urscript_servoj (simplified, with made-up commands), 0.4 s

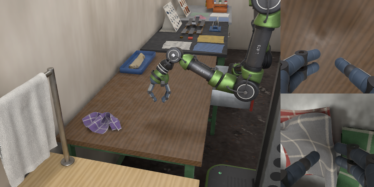R joints 69 -25 91 -72 -19 -99, 141 -526 730, 0 -36 -93, 0 93 -36, 22, tips 0 -20 146, 12 19 147, -12 19 147. L joints -7 -2 117 -17 -78 -155, 498 200 956, 0 0 -100, 94 33 0, 23, tips 0 21 146, 12 -19 147, -12 -19 147. Torso joints 704. Base. Camera 223 1368 1585, 27 -85 -45, -96 -29 -3
right: servoj([1.2107, -0.4397, 1.5814, -1.2579, -0.3288, -1.7210])
right: rq_move(210)
right: set_thumb([0.000, -0.020, 0.146])
right: set_index([0.012, 0.019, 0.147])
right: set_middle([-0.012, 0.019, 0.147])
left: servoj([-0.1241, -0.0306, 2.0368, -0.2970, -1.3684, -2.7122])
left: rq_move(209)
left: set_thumb([0.000, 0.021, 0.146])
left: set_index([0.012, -0.019, 0.147])
left: set_middle([-0.012, -0.019, 0.147])
set_torso([0.704])
set_base([0.000, 0.000, 0.0000])

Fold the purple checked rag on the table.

right: servoj([1.2061, -0.4453, 1.6056, -1.1522, -0.3518, -1.8208])
right: rq_move(201)
right: set_thumb([0.000, -0.022, 0.146])
right: set_index([0.012, 0.021, 0.147])
right: set_middle([-0.012, 0.021, 0.147])
left: set_middle([-0.012, -0.020, 0.147])
set_base([0.000, 0.000, -0.0001])
